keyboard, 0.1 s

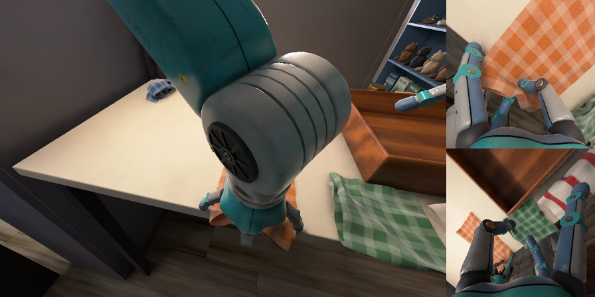R 310 108 172, 7 96 27, -25 28 -93, 26, tips 0 -20 123, 90 0 114, 0 20 123, -96 0 109. L 42 268 149, 5 97 24, 22 -25 94, 0, tips 0 3 121, 77 0 121, 0 -11 120, -76 0 122. Base. Head 14 40. Camera 280, 0 65 76, 100 0 0

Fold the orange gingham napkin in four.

R> x1 L> r4 x1
